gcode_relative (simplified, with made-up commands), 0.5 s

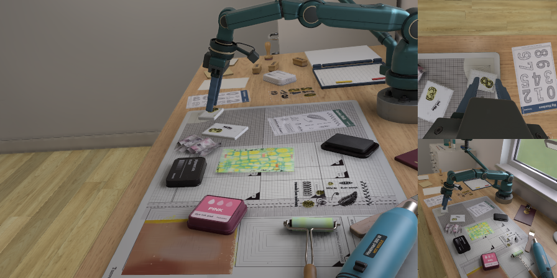R 407 -272 35, 25 -17 -95, -54 -84 0, 37. Camera 712 775 412, -24 -88 -40, -94 31 -12

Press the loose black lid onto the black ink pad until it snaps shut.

G91 G1 X2.5 Y4.3 Z12.0 A0.2 B-1.1 C3.5 S31.1
